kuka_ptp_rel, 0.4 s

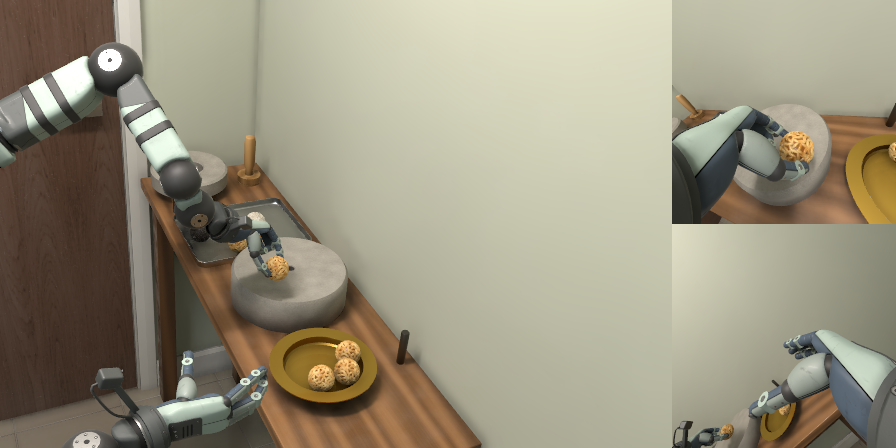R joints 141 59 -4 121 -53 6 3, 515 -218 290, 32 95 5, 95 -31 -3, 81, tips 13 -10 103, 18 89 104, 3 90 105, -11 90 102. L joints 124 22 38 105 55 29 59, 602 222 147, 50 -26 -82, -50 -87 -3, 27, tips 13 -10 104, 12 -62 105, 5 -37 56, -8 -35 50. Torso joints 676. Base. Camera 520 -959 974, 14 84 -52, 99 -10 9

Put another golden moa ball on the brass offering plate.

R: PTP_REL {A1 0.06, A2 0.01, A3 -0.04, A4 0.05, A5 0.00, A6 0.01, A7 -0.03}
L: PTP_REL {A1 -7.85, A2 -10.43, A3 2.82, A4 -15.12, A5 -6.20, A6 -3.65, A7 -5.81}
L: GRIP(12.3)
